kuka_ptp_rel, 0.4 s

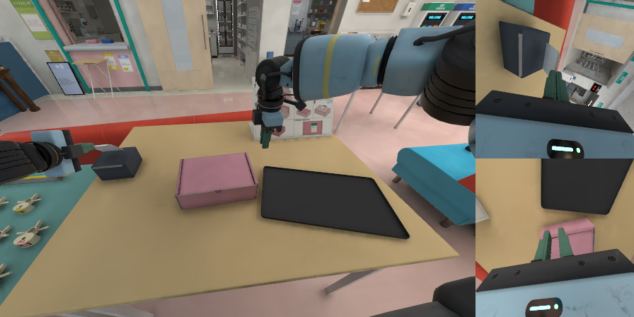R joints 149 19 -127 69 -56 76 127, 629 -172 943, 1 0 -100, -100 0 -1, 15. L joints 143 63 -122 103 36 -35 -16, 684 380 952, 88 -3 -47, 47 -1 88, 0. Torso joints 343. Base. Head -9 41. Camera 218 -14 1251, 74 -12 -66, -16 -99 0

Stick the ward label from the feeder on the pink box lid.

R: PTP_REL {A1 0.01, A2 0.03, A3 -0.01, A4 0.06, A5 -0.01, A6 -0.03, A7 0.01}
L: PTP_REL {A1 -0.01, A2 0.29, A3 1.03, A4 0.20, A5 1.28, A6 -0.59, A7 -1.47}
L: GRIP(0.1)
